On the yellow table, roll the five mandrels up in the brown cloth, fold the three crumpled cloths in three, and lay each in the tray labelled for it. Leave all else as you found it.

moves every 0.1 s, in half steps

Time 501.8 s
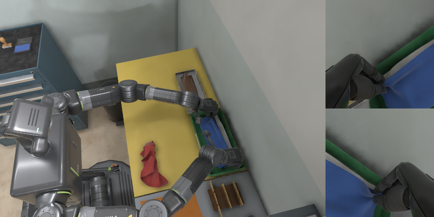C559 R564749325511599502597489522000t514541625i522550626m503548625r488547622l472549609e481696261 L548749382511599502403511478000t514457625i522448626m504450626r487453622l472451609e444713402

R501500499500500508500 L503500500499500507500
R503502500497500511500 L506500500497500511500
R503502500497500511500 L503500500498500513500
R500502500497500511500 L504498501498500513500
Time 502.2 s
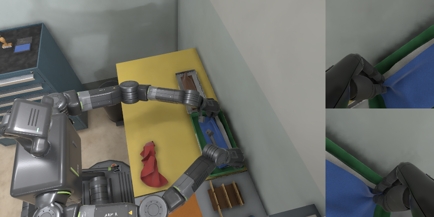C559 R565750325504600501598496522000t514541625i522550626m503548625r488547622l472549609e481696265 L549750382504600501403504478000t514457625i522448626m504450626r487453622l472451609e447711398

R500500500499500510500 L501500501499500510500
hold
R497498500 L497498500
hold
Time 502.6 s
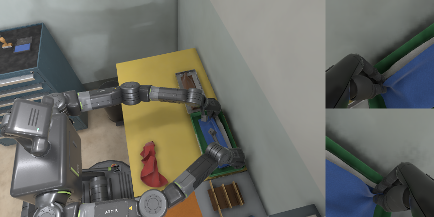C559 R565751325500600500598500522000t514541625i522550626m503548625r488547622l472549609e480696269 L550750383500600500402500478000t514457625i522448626m504450626r487453622l472451609e448709395

hold
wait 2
Rt502511496i499494498m501500499r500504500l500503500 Lt502487496i498508497m500502498r500496500l499496500
Rt502500499i499505500m501508500r500510501l499508500 Lt501500498i499496500m500494499r500493500l499492500
Rt501491500i499511500m501510499r500513500l499515501 Lt501511499i499490500m500490499r500482502l499485501
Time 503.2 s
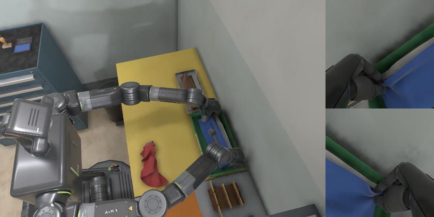C559 R565751325500600500598500522000t513539624i521552626m504553625r488553622l472554609e480696269 L550750383500600500402500478000t514458625i522446626m504446625r487448622l472446609e448709395

Rt502490500i499513500m500512500l500514500 Lt501513499i499487500m500488500r500487501l500487500
Rt501490500i500511499m500510500r500507499l502506499 Lt501513499i499489499m500491500r500491500
Rt500495500i500506499m500506501r500505500l501504499 Lt500506500i500496499m500496500l501496499
Rt500499500i500501500m500502500 Li500501499
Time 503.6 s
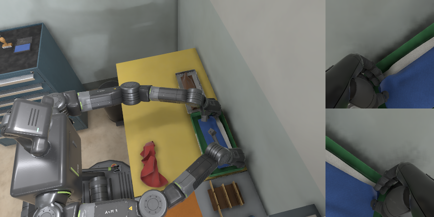C559 R565751325500600500598500522019t515530624i521564625m504564625r488562622l473564609e480696269 L550750383500600500402500478019t515471624i521435625m504436625r487437622l472435609e448709395

Rr500502500 Lt500499500i500502500
Lt500499500
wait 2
R504496501 L506496500
R513492504 L511494503
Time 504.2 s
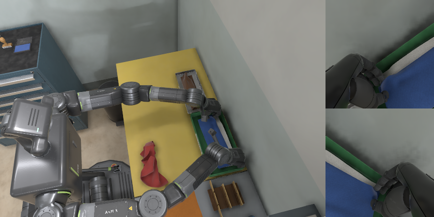C559 R566750325500600500598500522018t515530624i521563626m504563625r488564622l472566609e480696270 L550750383500600500402500478018t515470624i521437625m504437625r487437622l472434609e449709394

R514484506 L514484503501500499500
R511476503501500496500 L510476504501500496500
R504464501501500493500 L506464500503500492500
R500458497503502489500 L500460500503500489500
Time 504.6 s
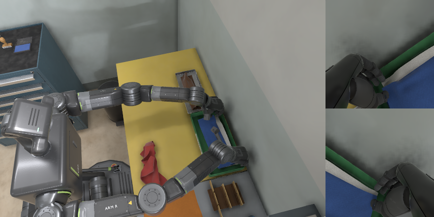C559 R569747327502600501598498522018t515530624i521563626m504563625r488564622l472566609e480695274 L553747383502600501402502478018t515470624i521437625m504437625r487437622l472434609e450706392

R494456497501502490500 L496456499501500490500e494490523
R493460496501500490500 L493460499500500492500e494488520
R490460499 L492460497501500493500e494490517
R489458497501500493500 L489460497
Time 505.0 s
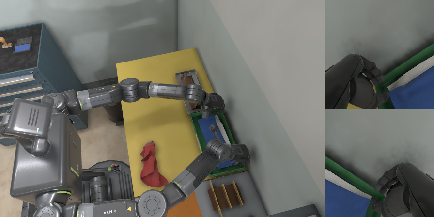C559 R568739326508600502597492521018t515530624i521563626m504563625r488564622l472566609e481691267 L553739383508600502403509478018t515470624i521437625m504437625r487437622l472434609e448704397

R486468497 L487468498500500497500
R489474497 L489474497500500497500
L492484500
hold
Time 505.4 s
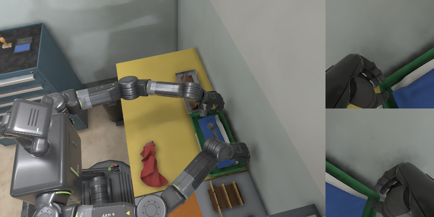C559 R567735326510599502597490521018t515530624i521563626m504563625r488564622l472566609e481689264 L551734383510599502403510478018t515470624i521437625m504437625r487437622l472434609e447704399

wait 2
L497498497
R496496499
hold
L497498497
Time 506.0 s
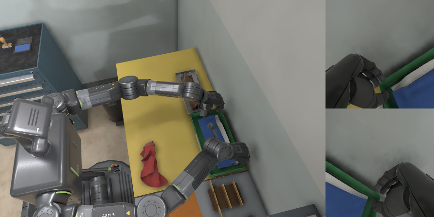C559 R567734326510600502597490521018t515530624i521563626m504563625r488564622l472566609e481688264 L551734383510599502403510478018t515470624i521437625m504437625r487437622l472434609e447704399

hold
hold
hold
R497494494t500498500i500502500m500502500r500502500l500502500 L487494490500504500500t500503500i500497500m500497500r500496500l500497500
R496492487503498500500i500503500r500503500 L476490479499508501500t500504500i500496500m500496500l500496500
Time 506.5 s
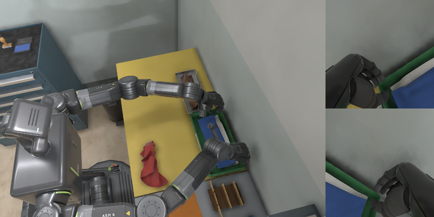C559 R567734325510600502597490521019t515530625i521564626m504564625r488565622l472567609e481688264 L550734382510599502403510480020t515471624i521436625m504435625r487435622l472433609e447704400

R495488480t500498500m500502500l500502500 L463486469500514503500
R493488476506498500500 L456484461500516503500
R492486472507498501500 L448484450500522503500
R492484466507498501500 L441486443500524503500
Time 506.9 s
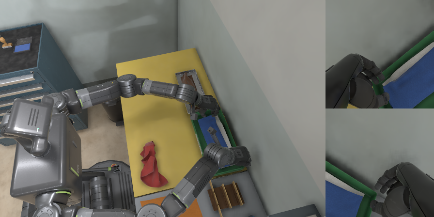C559 R566733322509599505597490522022t515528625i521566626m504565625r487567622l472568609e481688257 L543732375509600501401509489025t515473624i521433625m504433625r487433622l472431609e445706404

R492482463507498501500 L434486433499530504500
R490480462508496503500 L431486430500532506500e487506518
R489480460510496504500 L430490426500534506500e491504514
R489480457510498504500 L430492423501534504500
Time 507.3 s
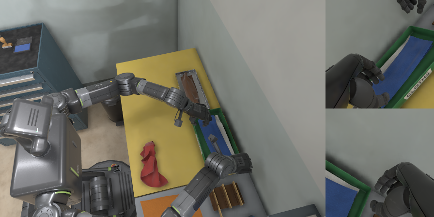C559 R565729315507599511597490523023t515528625i521566626m504565625r487567622l472568609e480687248 L530730362507600500401507509025t515473624i521433625m504433625r487433622l472430609e442708408

R489482457508498503500 L431498419500536506500
R490482459508498503500 L436500417499538504500
R488484459510498504500 L437504416499540504500
R488484459510500504500 L438508415501540504500
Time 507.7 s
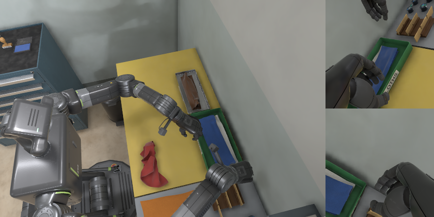C559 R563726306505598518597491524023t515528625i521566626m504565625r487567622l472568609e479688239 L516730344504600499407504536025t515473624i521433625m504433625r487433622l472430609e441711408

R488484459510500504500 L440512413501540504500
R489484460510500504500 L440514410501542504500
R489484457511500506500 L440518413501542504500
R489484460510498507500 L443522416503540503500
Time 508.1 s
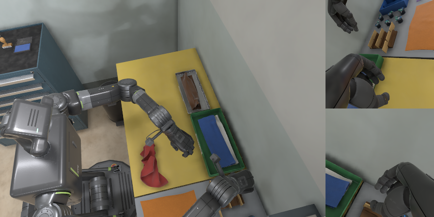C559 R561724298502597525597492523023t515528625i521566626m504565625r487567622l472568609e476688231 L505734328501600500420501560025t515473624i521433625m504433625r487433622l472430609e443714404

R488484459511498509500 L440524419501538501500e510512470
R488486462511498509500 L441526423500538503500
R488486462511500509500 L443526430499534501500
R489488466508500509500 L448532439499530501500
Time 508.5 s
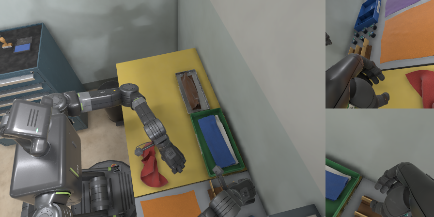C559 R559721291496595532597496523023t515528625i521566626m504565625r487567622l472568609e474689225 L494739313500600500437500577025t515473624i521433625m504433625r487433622l472430609e445716398

R489488472507500507500 L455532452500524500500
R490490476507500507500 L461534460500520500500
R492490480506500506500 L466528469500516500500
R493492484504500504500 L473524476500512500500
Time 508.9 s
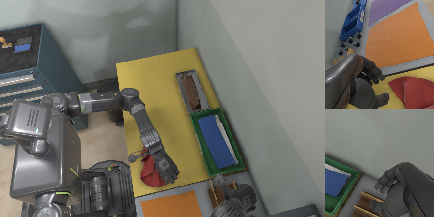C559 R557720286492593536597499524023t515528625i521566626m504565625r487567622l472568609e472689221 L487746305500600501447499585025t515473624i521433625m504433625r487433622l472430609e445721394

R496494490 L485512487
hold
hold
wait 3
R496496504 L499498504
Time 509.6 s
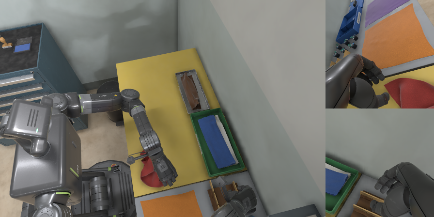C559 R557720285491593536597500523023t515528625i521566626m504565625r487567622l472568609e472689220 L486747304500600501449499586025t515473624i521433625m504433625r487433622l472430609e445722393

hold
hold
hold
L500506497t500497500i500503500m500502500r500503500l500503500
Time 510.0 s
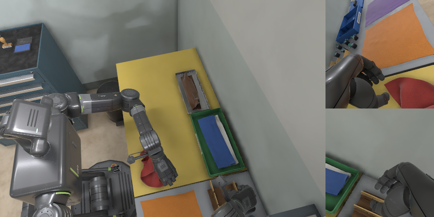C559 R557719286491593536597500523023t515528625i521566626m504565625r487567622l472568609e472689221 L486747304500600501449499586025t515473624i521433625m504433625r487433622l472431609e444722394

L503514492499502499500i500502500m500501500
L504524487t501492498i500504499m500502499
L504528490t500499500i500501500m501500500
L501534493500500500500t500495499i500503499m500501500
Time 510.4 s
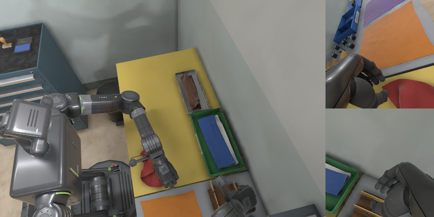C559 R557719285491593536597500523023t515528625i521566626m504565625r487567622l472568609e472689221 L487751302500600500450500586017t516468623i521436625m504434625r487436622l472433609e444724392

L500534497t499503501i500499501
L497530500t500499500i500501500
L499524501t500495499i500503500m500502500
L497514503t500502500i500499500m500501500
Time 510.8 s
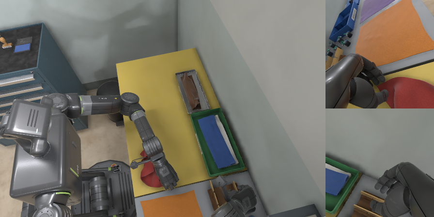C559 R557719286491593536597500523023t515528625i521566626m504565625r487567622l472568609e472689221 L488758302500600500449500586014t515466623i521438625m504436625r487436622l472433609e443727391

Lt500503501i500499500
L499498501
Li500499500
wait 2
L497500500
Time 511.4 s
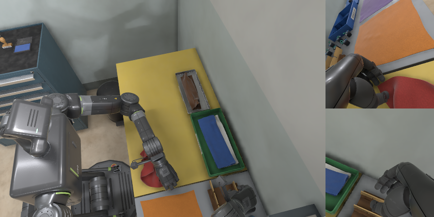C559 R557719285491593536597500523023t515528625i521566626m504565625r487567622l472568609e472689221 L488758302500600500449500586020t515471625i521436625m504436625r487436622l472433609e443728392

L497502500
L497504503
L497502503
L497504503
